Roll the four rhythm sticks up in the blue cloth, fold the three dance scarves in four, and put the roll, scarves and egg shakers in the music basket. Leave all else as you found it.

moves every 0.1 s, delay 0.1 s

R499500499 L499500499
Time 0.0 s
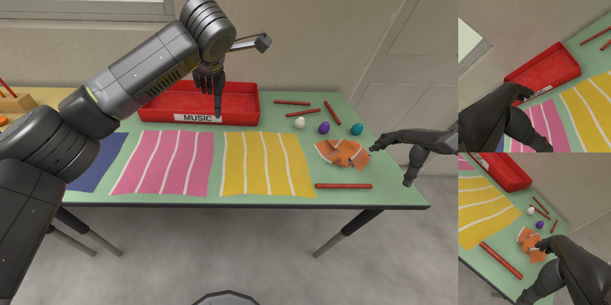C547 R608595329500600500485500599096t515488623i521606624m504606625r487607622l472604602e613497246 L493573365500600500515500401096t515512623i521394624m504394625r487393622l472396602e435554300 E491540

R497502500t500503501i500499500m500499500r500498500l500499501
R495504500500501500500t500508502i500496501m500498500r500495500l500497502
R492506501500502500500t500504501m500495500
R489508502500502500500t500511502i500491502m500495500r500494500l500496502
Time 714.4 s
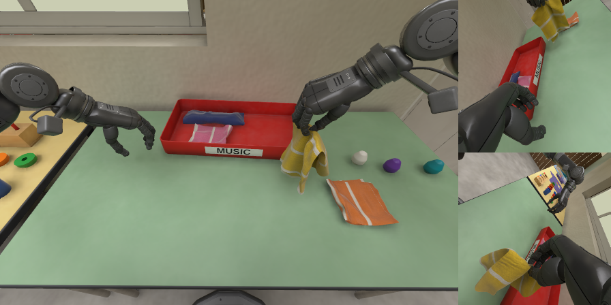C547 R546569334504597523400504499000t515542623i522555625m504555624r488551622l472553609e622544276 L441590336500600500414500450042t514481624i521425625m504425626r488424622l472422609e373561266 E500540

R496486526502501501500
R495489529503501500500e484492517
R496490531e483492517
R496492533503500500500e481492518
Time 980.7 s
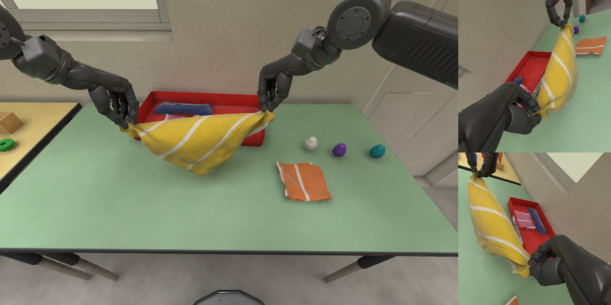C547 R526568351494600495435500576000t513545622i522556626m504552625r487549622l473551609e606534290 L443567337503600491439495421000t516458623i521444625m504444626r487450622l473448610e377530265 E500540

R498501519 L496501531502503500500
R498503520 L496503532501501500500
R498504521 L496504532
R498506520 L497505529
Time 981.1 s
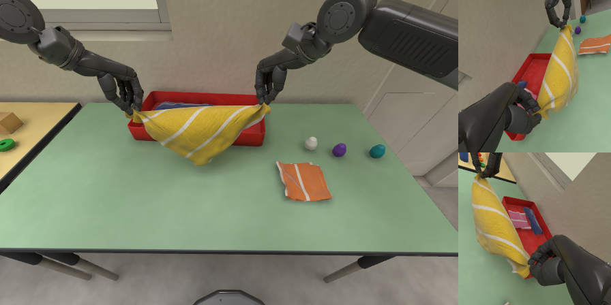C547 R525568358494600495435500576000t513545622i522556626m504552625r487549622l473551609e603535293 L442568348503600493436496423000t515458623i521444625m504444626r487450622l473448610e381529271 E500540

R498506517 L498506524
R499507511 L498507516
R500507505 L499508508
R500509499 L500510501e500500500
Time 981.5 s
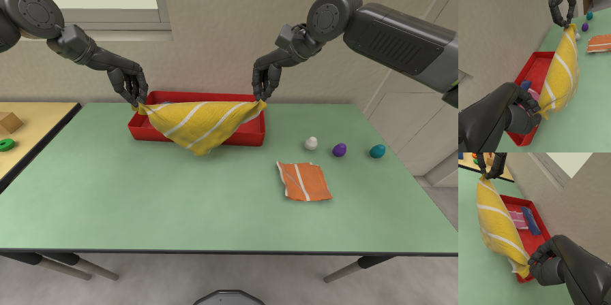C547 R524571365494600495435500576000t513545622i522556626m504552625r487549622l473551609e598537296 L441571359503600492436496423000t515458623i521444625m504444626r487450622l473448610e386531278 E500540

R501512496 L500512496
R501515494 L500514494
R500516493 L500516493
R500516492 L500516492
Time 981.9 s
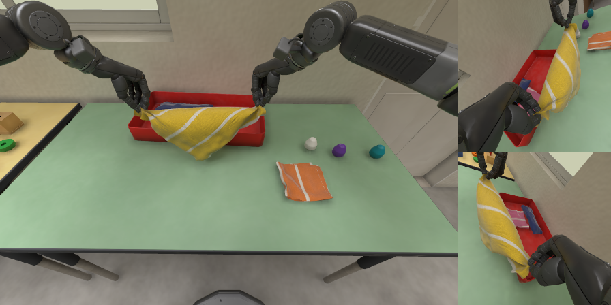C547 R524576364494600496436500576000t513545622i522556626m504552625r487549622l473551609e600540296 L441576358503600493436496423000t515458623i521444625m504444626r487450622l473448610e384532277 E500540

R501516490e507502496 L500516490
R501517487 L500516487
R500517485 L500517485
R500518482 L500518482
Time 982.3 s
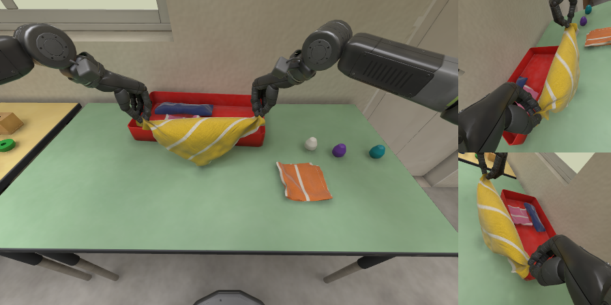C547 R524582361495600496435500576000t513545622i522556626m504552625r487549622l473551609e602541295 L441582355503600493436496423000t515458623i521444625m504444626r487450622l473448610e382534275 E500540

R500518481 L500518481
R501518479 L500518479
R501518479 L500518479
R500518480 L500518479e491505487
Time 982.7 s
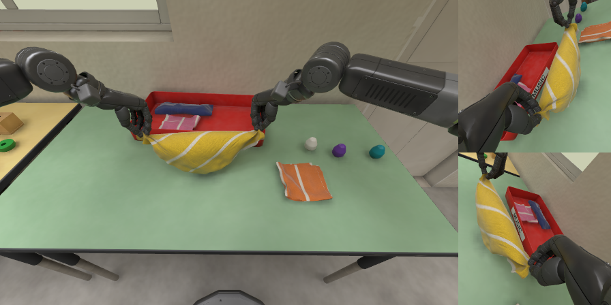C547 R524590353494600496436500576000t513545622i522556626m504552625r487549622l473551609e608544292 L441590347503600493436496423000t515458623i521444625m504444626r487450622l473448610e377538269 E500540

R500519480 L500518480e492505488
R501520480 L500519480e492506488
R501519480 L500520480e492507488
R500521479 L500521478
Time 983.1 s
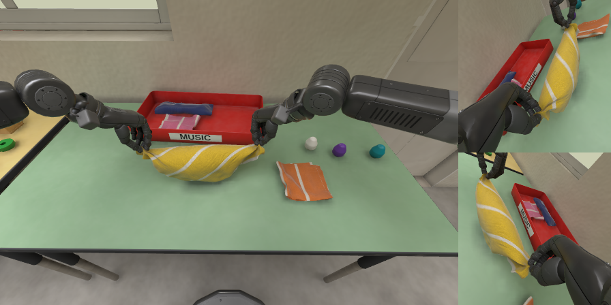C547 R524596346494600496436500576000t513545622i522556626m504552625r487549622l473551609e610546290 L441596340503600493436496423000t515458623i521444625m504444626r487450622l473448610e375540265 E500540

R500523478 L500522477
R500524477 L500523476
R500522478e506506495 L500523477
R500521478 L500521479
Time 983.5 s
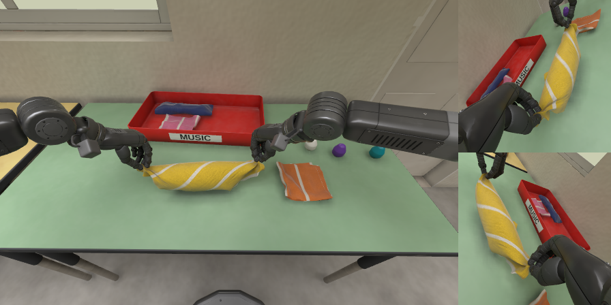C547 R524605337494600496436500576000t513545622i522556626m504552625r487549622l473551609e613550288 L441605331503600493436496423000t515458623i521444625m504444626r487450622l473448610e371544260 E500540

R500519480 L500519480
R501517483 L500517483
R501513487t503508497 L500513487
R500509491t503505498i499493497m500499499r500502500l500501500 L500509491
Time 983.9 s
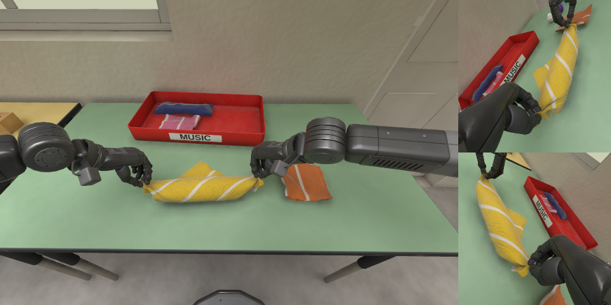C547 R524613329494600496436500576000t513545622i522556626m504552625r487549622l473551609e615553286 L441613323503600493436497423000t515458623i521444625m504444626r487450622l473448610e369547255 E500540

R500505493t502497501i499498499m500503500r500506500l499506500 L500505495
R502502496t502490502i499503499m500507500r500510500l499509500 L500503497
R503501498i499501500m500505501r500507500l500506500 L500501499
R503500498t501487502i500507500m500508501r500509500l500508500
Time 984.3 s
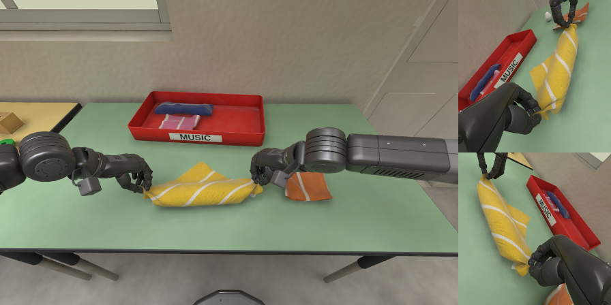C547 R524615327494600496436500576001t515540623i521556625m504556625r487556622l472558609e617554285 L441615321503600493436496423000t515458623i521444625m504444626r487450622l473448610e368549254 E500540

R502500498t500495501i500503501m500503501r500503500l500504500
R502499499t500492500i500508500m500507500r500508500l500508500
R502498499t500499500i500502500m500501500r500502500l500503500
R501497500t500494500i500506500m500506500r500507500l500507500
